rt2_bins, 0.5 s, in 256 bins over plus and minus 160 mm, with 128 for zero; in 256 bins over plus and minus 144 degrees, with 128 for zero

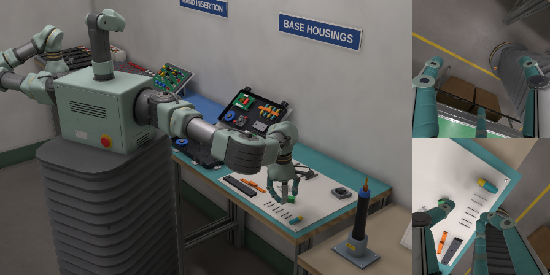R 177 -559 851, 4 -1 -100, -90 43 -4, 35, tips 0 -61 146, 8 2 146, -7 2 146. L 219 420 1041, 0 0 -100, 56 -83 0, 142, tips 0 82 147, 71 -41 147, -71 -41 147. Base. Camera -1076 -987 1711, 78 44 -44, 48 -88 -2

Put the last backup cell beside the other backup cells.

0 107 101 104 128 128 128 198 128 128 128 128 128 128 128 128 128 128 128 128 128 128 128 0 128 128 128 128 128 128 128 128 128 128 128 128
